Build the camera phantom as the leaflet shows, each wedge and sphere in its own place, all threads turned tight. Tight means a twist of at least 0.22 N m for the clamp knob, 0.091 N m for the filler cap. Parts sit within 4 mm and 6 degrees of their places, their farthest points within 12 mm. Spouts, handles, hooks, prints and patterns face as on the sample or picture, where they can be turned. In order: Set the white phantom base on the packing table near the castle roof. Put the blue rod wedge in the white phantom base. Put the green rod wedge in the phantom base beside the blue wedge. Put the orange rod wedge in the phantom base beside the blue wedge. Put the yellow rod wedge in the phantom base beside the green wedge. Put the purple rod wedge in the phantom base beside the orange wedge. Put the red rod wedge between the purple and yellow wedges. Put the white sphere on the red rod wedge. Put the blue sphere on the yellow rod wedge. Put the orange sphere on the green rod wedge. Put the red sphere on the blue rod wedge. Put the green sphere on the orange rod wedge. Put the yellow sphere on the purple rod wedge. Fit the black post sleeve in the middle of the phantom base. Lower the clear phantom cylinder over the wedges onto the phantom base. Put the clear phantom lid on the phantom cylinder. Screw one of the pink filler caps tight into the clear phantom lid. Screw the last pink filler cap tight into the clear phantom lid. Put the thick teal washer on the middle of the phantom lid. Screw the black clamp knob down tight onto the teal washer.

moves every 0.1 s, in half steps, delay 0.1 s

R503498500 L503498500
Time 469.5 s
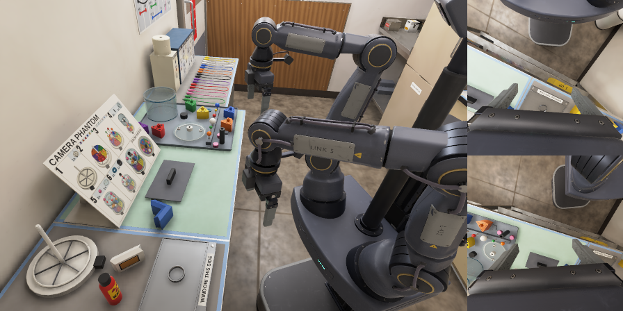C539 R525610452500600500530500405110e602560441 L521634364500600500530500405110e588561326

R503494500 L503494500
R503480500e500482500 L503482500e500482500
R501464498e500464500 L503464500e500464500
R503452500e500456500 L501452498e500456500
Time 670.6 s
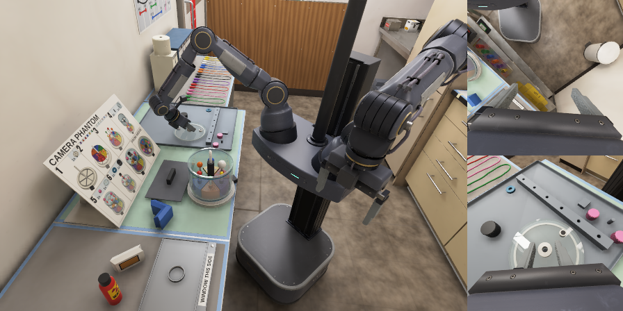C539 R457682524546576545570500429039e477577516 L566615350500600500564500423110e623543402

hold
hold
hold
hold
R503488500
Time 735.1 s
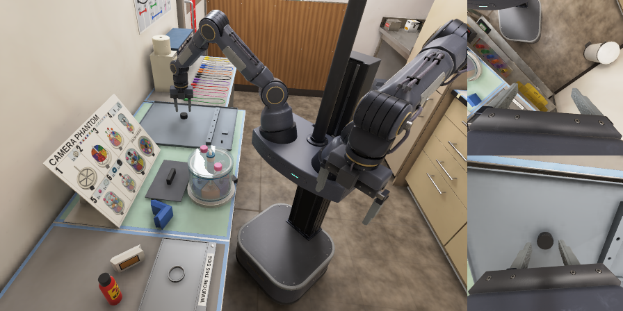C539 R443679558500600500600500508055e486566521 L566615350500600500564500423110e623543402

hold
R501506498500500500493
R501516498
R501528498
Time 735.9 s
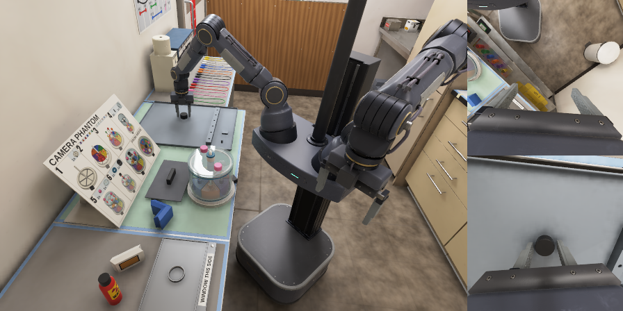C539 R443687557500600500600500508048e483570522 L566615350500600500564500423110e623543402

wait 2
R502498501500500500460
R502498501500500500460
R502498501500500500460
hold
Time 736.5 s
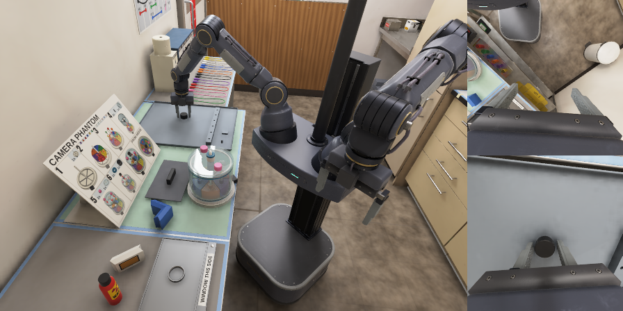C539 R443687557500600500600500508048e483571522 L566615350500600500564500423110e623543402

R503498500500500500460
hold
hold
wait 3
R503488500e502496491
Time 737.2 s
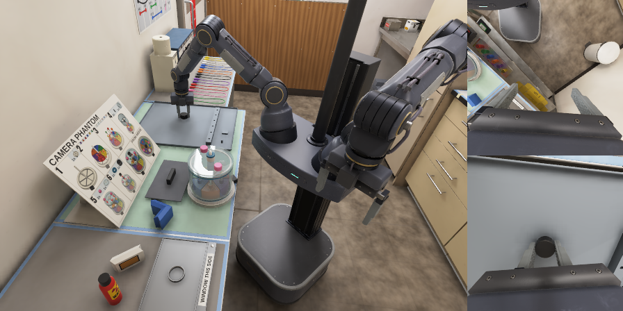C539 R443687557500600500600500508037e483571522 L566615350500600500564500423110e623543402

R501476498500498500500
R504464495500490500500
R506458489500480500500
R515460471500472500500
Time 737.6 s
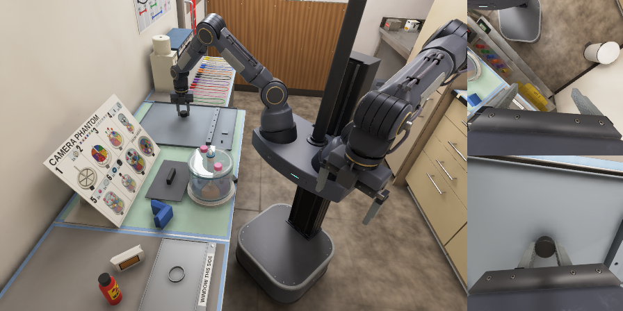C539 R443683557500600500599500511037e484568521 L566615350500600500564500423110e623543402

R522468449500466500500
R531466423500456500500
R537462405500446500500
R544458393500440500500
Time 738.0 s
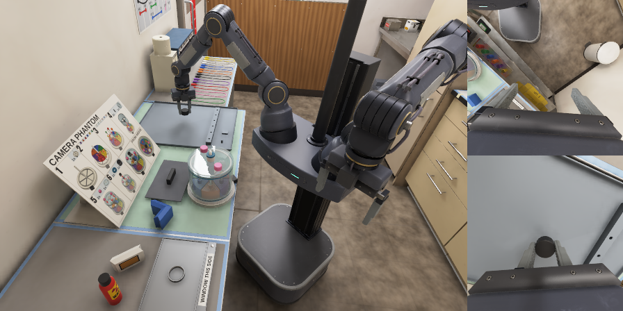C539 R448674543500600500591500542037e496556517 L566615350500600500564500423110e623543402

R548454385500436500500
R546452384498434499500
R546454384498434499500
R546456387498434499500
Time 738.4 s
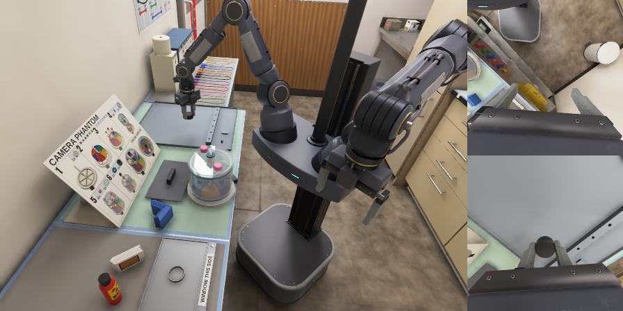C539 R458665518500600500561500580037e512547516 L566615350500600500564500423110e623543402

R546454384500434500500
R545454386500438500500
R547454382498434499500
R548454385498434499500
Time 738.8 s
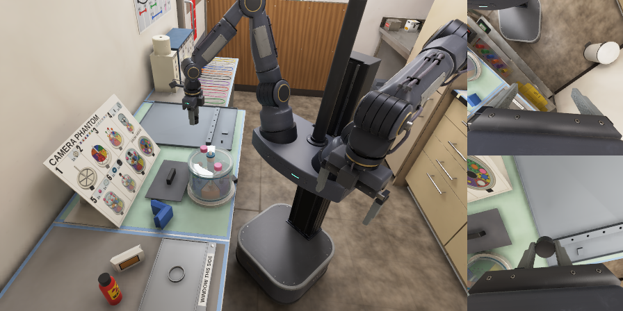C539 R466656496499600501521500598037e519544518 L566615350500600500564500423110e623543402

R548454385498434499500
R545454386498436499500e502496474
R545454386498436499500
R545454388500436500500
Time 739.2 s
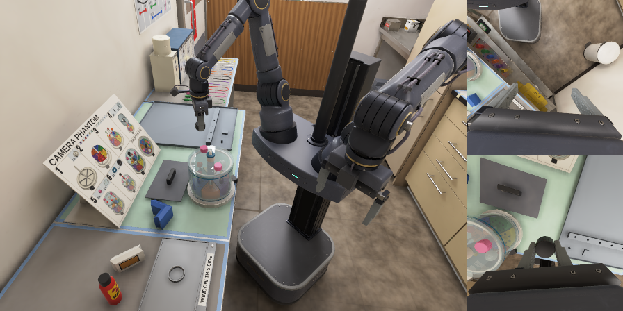C539 R475646470500600500471500596037e521543516 L566616350500600500564500423110e623543402

R546454387500436500500
R542460396498442499500
R536464407498448499500
R528470428498458499500
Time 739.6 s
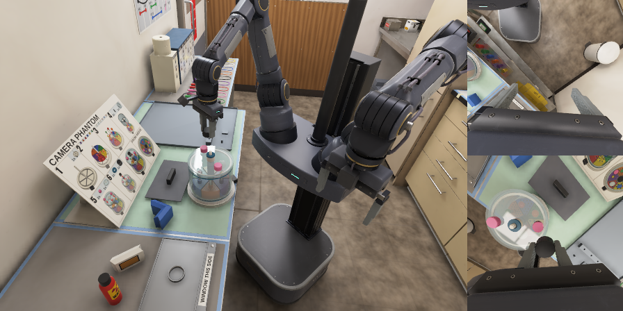C539 R485636443500600500427500568037e518544504 L566616350500600500564500423110e623543402

R521480450498470499500
R513494473500480500500
R507510488500488500500
R502516497
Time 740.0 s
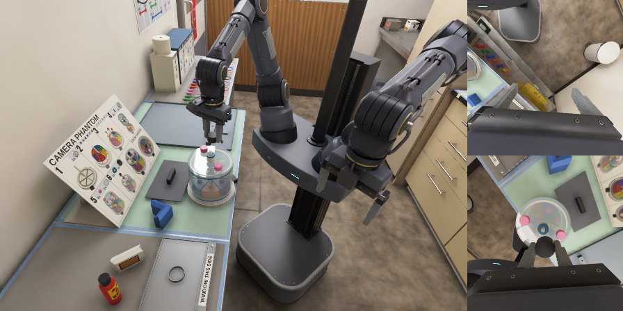C539 R489633433500600501415500552037e517544500 L566616350500600500564500423110e623543402

R500518503
R500514503
hold
R500500503
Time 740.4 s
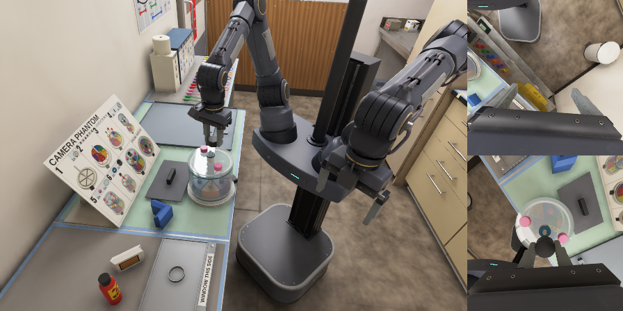C539 R489636433500600500414500550037e516545498 L566616350500600500564500423110e623543402

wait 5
R500500503
hold
hold
hold
R498502496
R494508491
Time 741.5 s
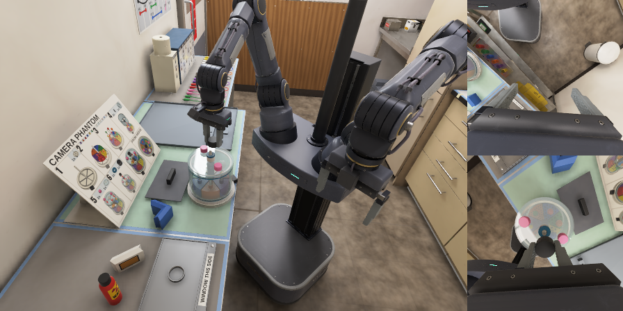C539 R489637433500600500414500551037e516545498 L566616350500600500564500423110e623543402

R491514486
R491518486
R494518491499500502500
R500516497
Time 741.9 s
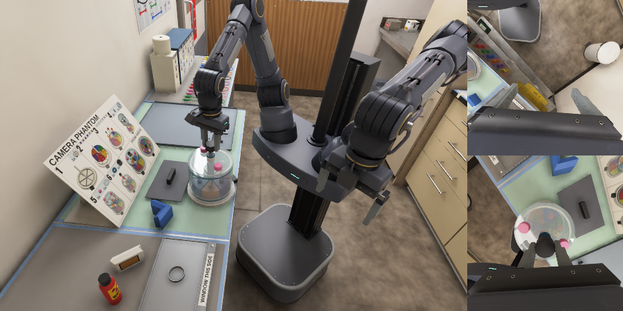C539 R487640429500600500414500551037e514546493 L566616350500600500564500423110e623543402

R502514501
R500512503
R500506503
hold
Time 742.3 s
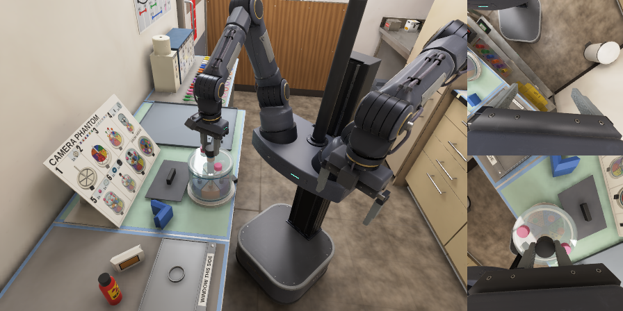C539 R487643429500600500414500551037e513546493 L566616350500600500564500423110e623543402

hold
R500502503500530500500
R500502503500562500500
R500502503500586500500
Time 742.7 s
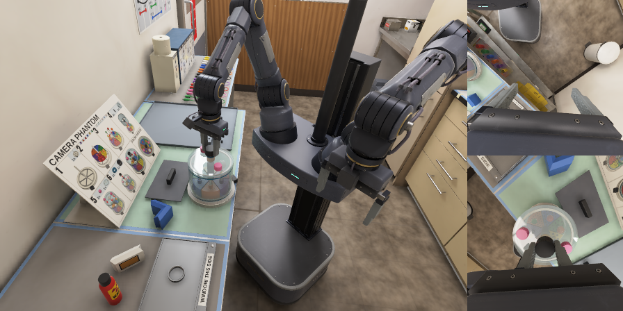C539 R487643429500600500423500563037e514546492 L566616350500600500564500423110e623543402

R500502503500600500500
R500502503500608500500
R502502501500608500500
R502502501500610500500e523496480
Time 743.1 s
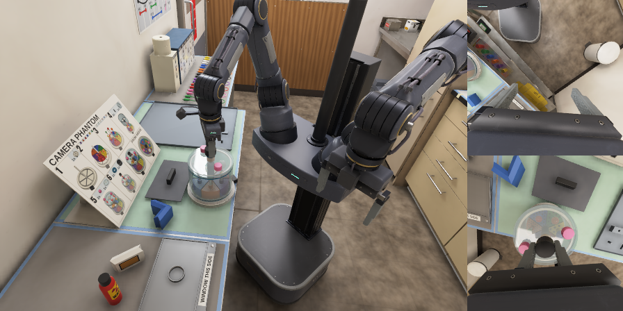C539 R487643429500600500496500600037e518545490 L566616350500600500564500423110e623543402

R502502501500612500500
R502502501500610500500
R500502503500612500500
R500502503500612500500e527498478
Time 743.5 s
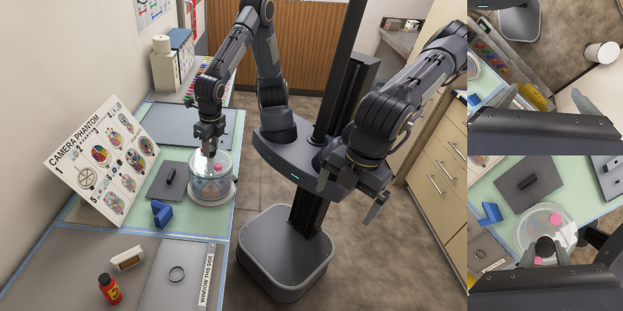C539 R487643429500600500563500578037e521545487 L566616350500600500564500423110e623543402

R500502503500610500500
R500502503500608500500
R500502503500610500500
R500502503500612500500e533500470
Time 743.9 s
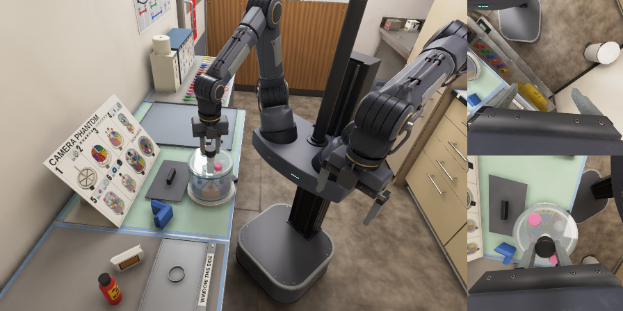C539 R487643429500600500600500507037e527544483 L566616350500600500564500423110e623543402

R500502503500610500500
R500502503500612500500
R500502503500612500500
R500502503500612500500e537510465
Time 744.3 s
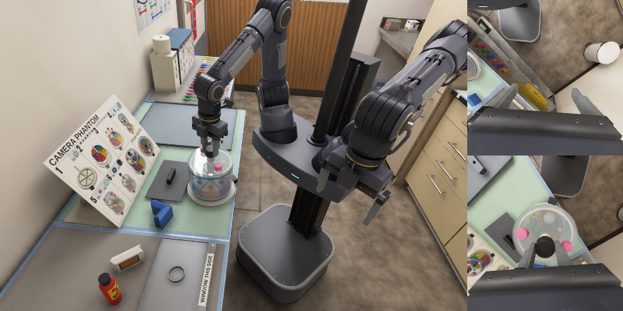C539 R487643429500600500573500432037e533544477 L566616350500600500564500423110e623543402

R500502503500610500500
R500502503500612500500
R500502503500612500500e540516458
R500502503500608500500
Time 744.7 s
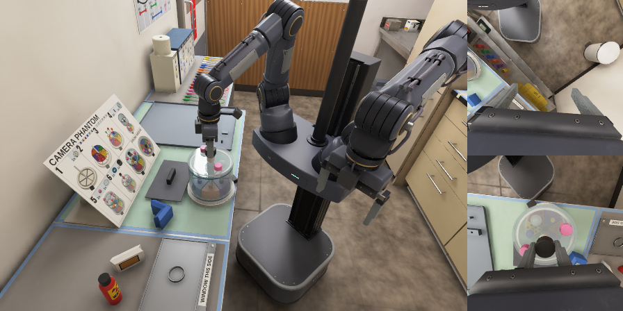C539 R487643429500600500499500400037e541546470 L566616350500600500564500423110e623543402

R500502503500610500500
R500502503500612500500
R500502503500610500500
R500502503500594500500e534530458
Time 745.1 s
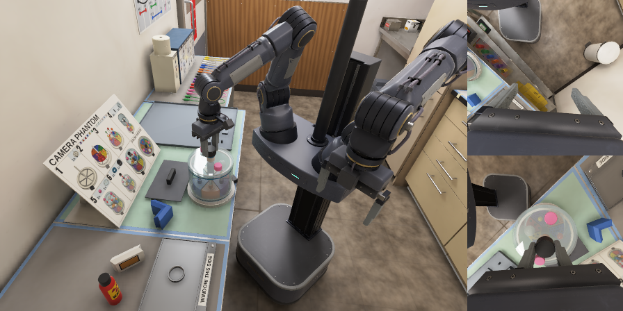C539 R487643429500600500427500432037e549550462 L566616350500600500564500423110e623543402

R500502503500574500500
R500502503500544500500
hold
hold
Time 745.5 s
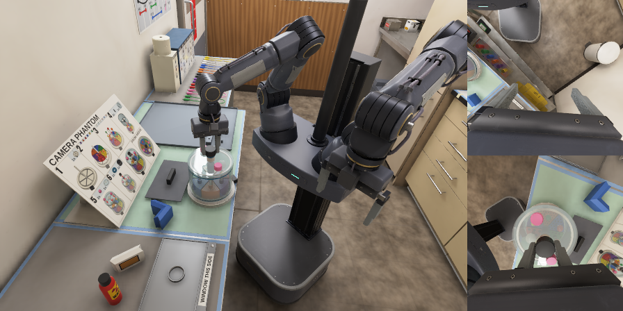C539 R487643429500600500404500471037e554555455 L566616350500600500564500423110e623543402

R500500503500500500510
R500500503500496500509
R500500503500470500500
R500500503500440500500
R500500503500416500500
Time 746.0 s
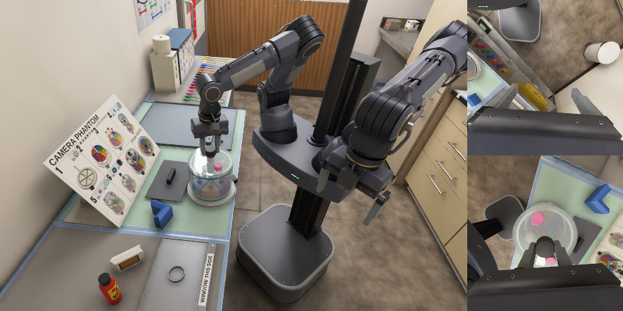C539 R487643429500600500408500462037e553554456 L566616350500600500564500423110e623543402

R500500503500398500500
R500500503500392500500e465478536
R499498502500390500500
R500498500500390500500
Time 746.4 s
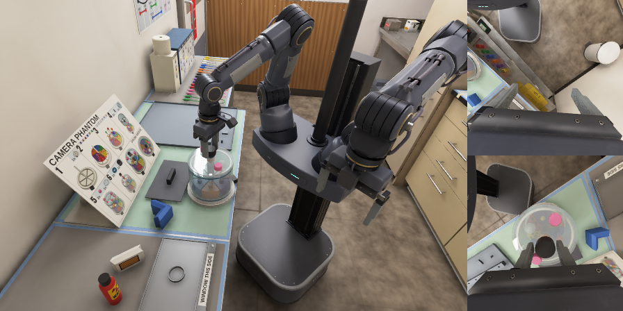C539 R486644429500600500456500410046e547549464 L566616350500600500564500423110e623543402

R500498503500390500500
R500498503500392500500e464488533
R502498501498392499500
R502498501500390500500
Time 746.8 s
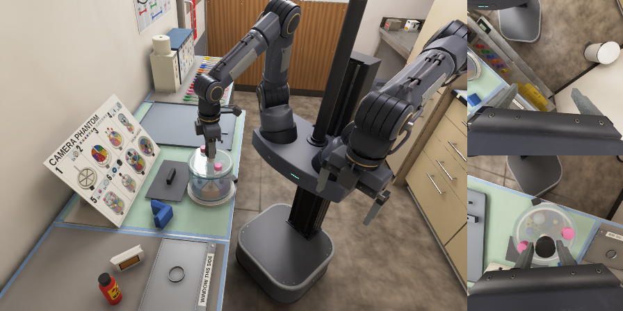C539 R486643429500600500537500407046e538545473 L566616350500600500564500423110e623543402

R502498501500392500500
R502500501500390500500e470498522
R502500501500390500500
R503500502500388500500
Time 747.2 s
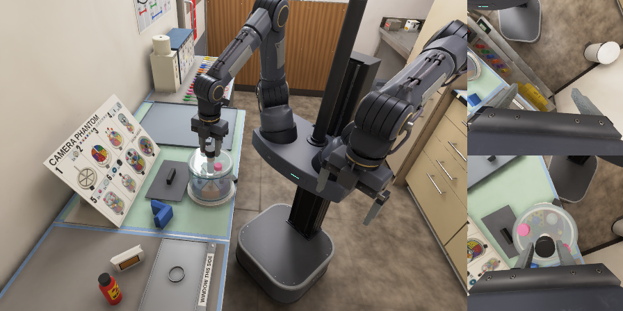C539 R487644429500600500597500475046e529544480 L566616350500600500564500423110e623543402

R502498504498390499500
R502498504500390500500e477500517
R500498503500392500500
R502500501500390500500
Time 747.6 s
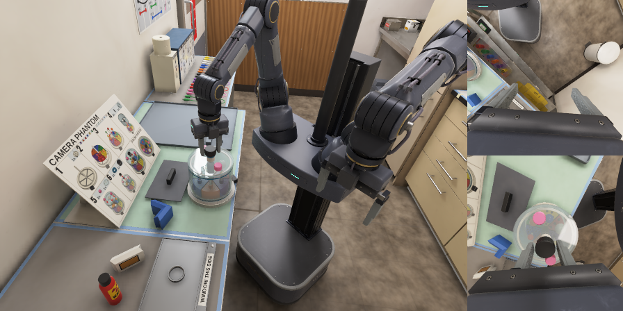C539 R487643429500600500589500546046e525544484 L566615350500600500564500423110e623543402

R500500503500388500500
R502498504500390500500
R502498504500392500500e483504512
R500500503500406500500
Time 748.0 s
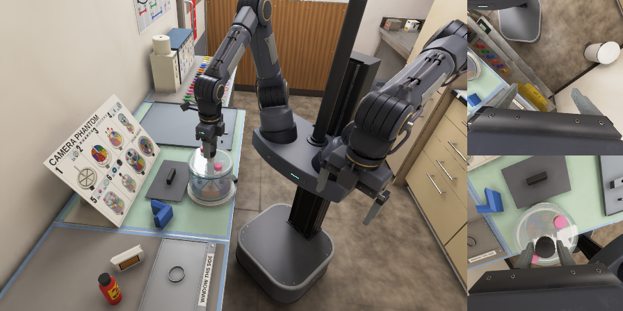C539 R487643429500600500526500597046e519545488 L566616350500600500564500423110e623543402

R502500501498426499460
R500498503498458499460
R500498503500486500460
R500498503500500500462
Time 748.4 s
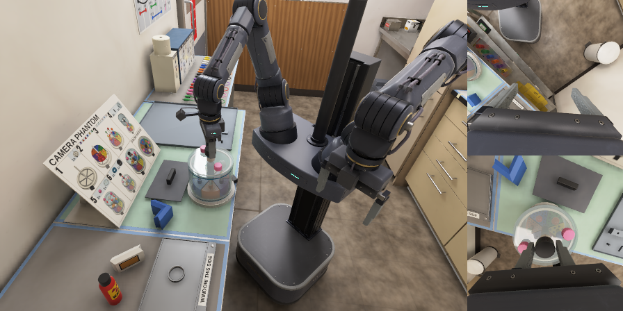C539 R487643429500600500471500596038e516546490 L566616350500600500564500423110e623543402

R500498503500506500500
R502498501500530500500
R502500501500560500500
R502500501500586500500
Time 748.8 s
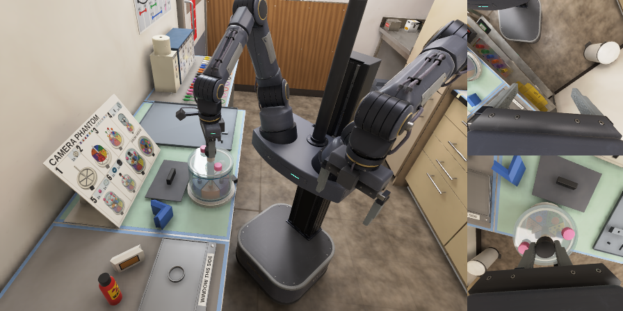C539 R487643429500600500486500599037e517545489 L566616350500600500564500423110e623543402

R502500501500602500500e523494483
R502500501502610501500
R502500501500612500500
R502500501500612500500
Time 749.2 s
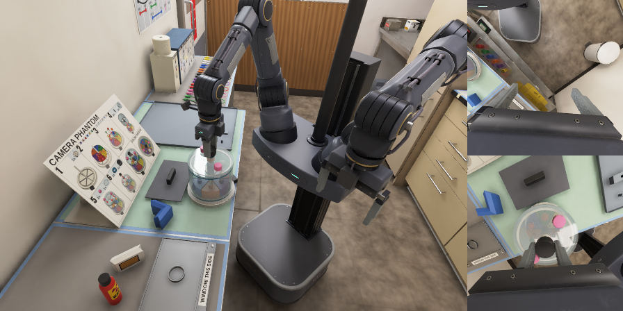C539 R487643429500600500549500587037e521544487 L566615350500600500564500423110e623543402

R502500501500612500500e528498476
R502500501500610500500
R502500501500612500500
R500500500500612500500
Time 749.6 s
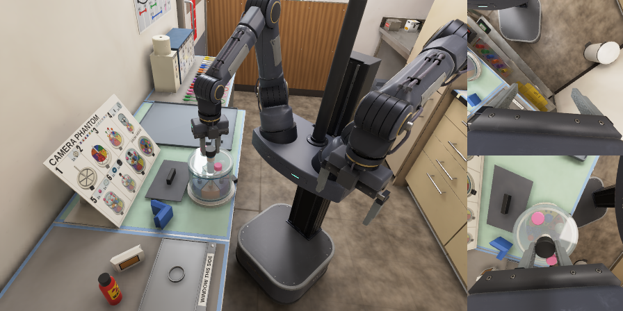C539 R487644429500600500598500522037e527544483 L566616350500600500564500423110e623543402

R500500500500612500500
R499500502500610500500e534506468
R499500502500610500500
R499500502500608500500
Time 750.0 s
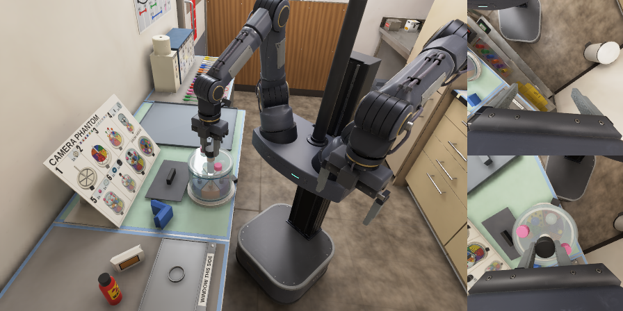C539 R487644429500600500575500433037e535545476 L566616350500600500564500423110e623543402

R499500502500610500500
R500500503500610500500e538512461
R500502503500612500500
R500502503500612500500
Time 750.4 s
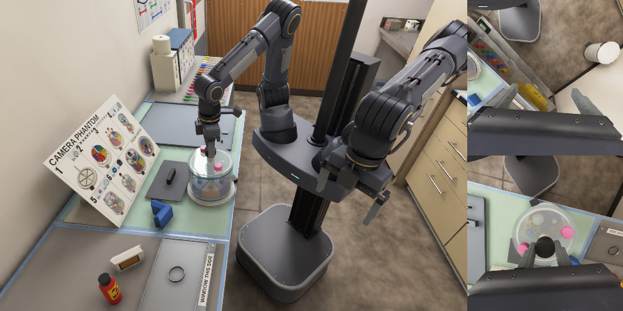C539 R487644429500600500502500400037e543547468 L566615350500600500564500423110e623543402

R500502503500612500500
R500502503500608500500e540526455
R500502503500608500500
R500502503500594500500
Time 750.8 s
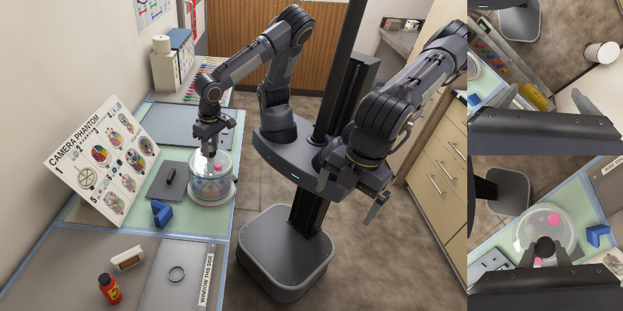C539 R487644429500600500434500425037e549550461 L566616350500600500564500423110e623543402

R500502503500574500500
R500502503502542501500
R500502503502514501500
R500502503500502500500
